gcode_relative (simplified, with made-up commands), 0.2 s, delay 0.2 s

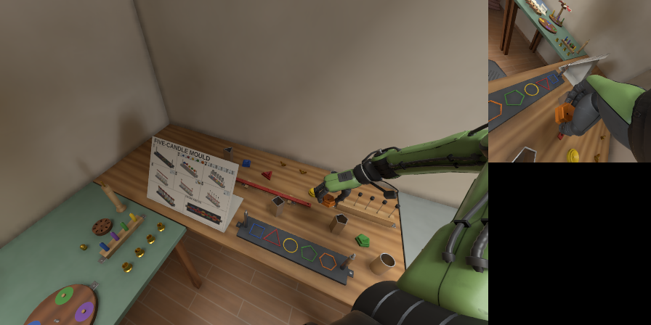R 409 -466 977, 11 -3 -99, 48 88 3, 41, tips 15 18 125, 24 74 126, 6 74 126, -10 43 55. Base. Camera 127 -31 1560, 67 -27 -69, -37 -93 0

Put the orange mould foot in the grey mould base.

G91 G1 X-1.8 Y-5.6 Z-11.4 A0.8 B-0.8 C-7.8 S26.2
